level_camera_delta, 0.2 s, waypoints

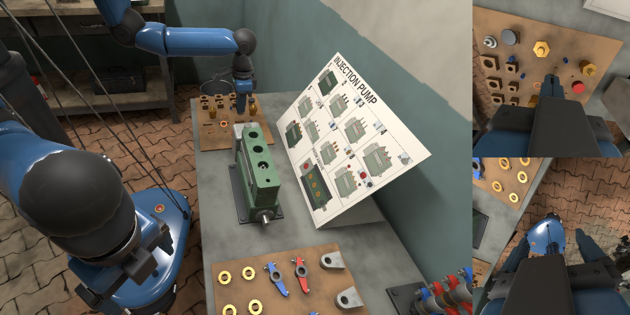R -136 409 124, 0 100 0, -56 0 -83, 94. L 30 525 713, 0 100 0, 18 0 -98, 5. Base. Camera 590, 2 74 67, 100 -3 0

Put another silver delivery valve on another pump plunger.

R500500500 L504469463500500500495 B500500500
